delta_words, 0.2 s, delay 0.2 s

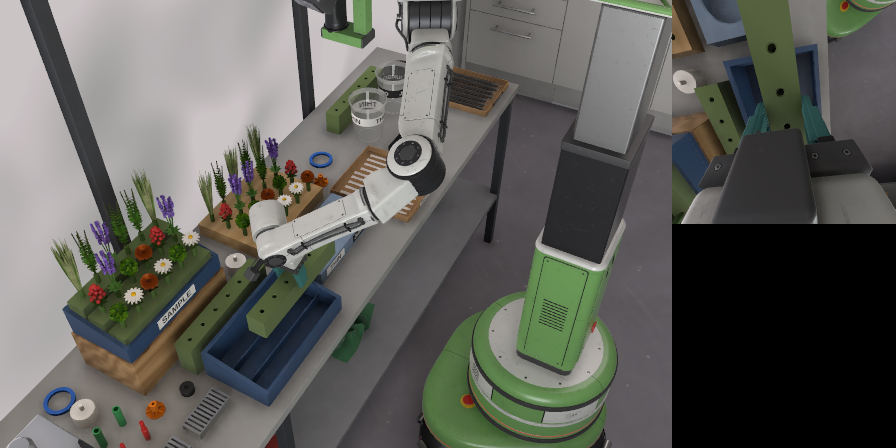R -163 1276 1136, 12 97 19, 86 0 -51, 48. Base. Camera 2192, -3 70 71, 100 5 0

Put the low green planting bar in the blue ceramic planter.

R left 8 down 12 near 77 tipnear 1 tipleft 1 close 4 B500500500
